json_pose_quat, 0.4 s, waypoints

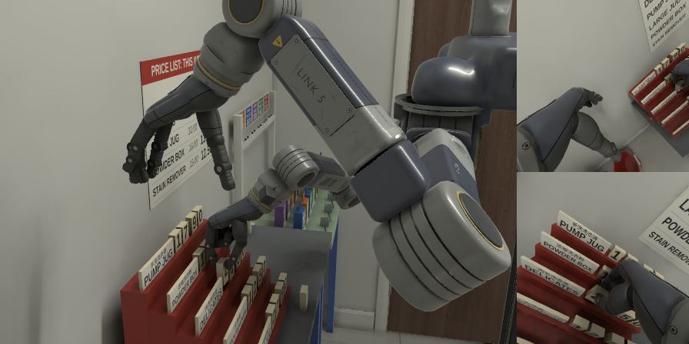R 457 158 148, 7 14 -99, 98 17 9, 2, tips 15 35 124, 16 60 125, 7 45 64, -10 41 58, -22 41 53. L 373 418 411, 0 0 -100, -100 0 0, 96, tips 15 12 123, 21 -106 124, 4 -106 125, -13 -107 122, -28 -104 102. Base. Camera 44 961 610, 37 -88 -30, -92 -39 0
{"right": {"position": [0.457, 0.158, 0.148], "rotation": [0.017, -0.642, -0.763, -0.077], "gripper": 0.002, "thumb": [0.015, 0.035, 0.124], "index": [0.016, 0.060, 0.125], "middle": [0.007, 0.045, 0.064], "ring": [-0.010, 0.041, 0.058], "little": [-0.022, 0.041, 0.053]}, "left": {"position": [0.373, 0.418, 0.411], "rotation": [0.002, 0.707, -0.707, 0.000], "gripper": 0.096, "thumb": [0.015, 0.012, 0.123], "index": [0.021, -0.106, 0.124], "middle": [0.004, -0.106, 0.125], "ring": [-0.013, -0.107, 0.122], "little": [-0.028, -0.104, 0.102]}, "base": [0.000, 0.000, 0.000]}

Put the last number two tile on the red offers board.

{"right": {"position": [0.456, 0.158, 0.144], "rotation": [0.006, -0.647, -0.757, -0.092], "gripper": 0.000, "thumb": [0.016, 0.042, 0.122], "index": [0.017, 0.054, 0.124], "little": [-0.021, 0.040, 0.053]}}
